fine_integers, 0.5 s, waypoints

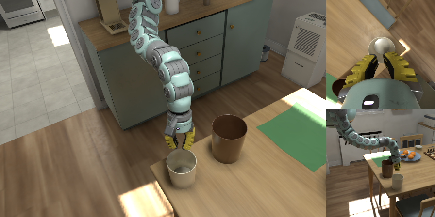R 341 413 946, 14 19 -97, 78 -62 0, 15. Camera 556 816 1522, -29 -68 -68, -87 47 -10
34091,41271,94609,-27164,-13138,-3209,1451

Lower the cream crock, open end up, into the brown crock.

34097,41289,92203,-27162,-13127,-3229,1275
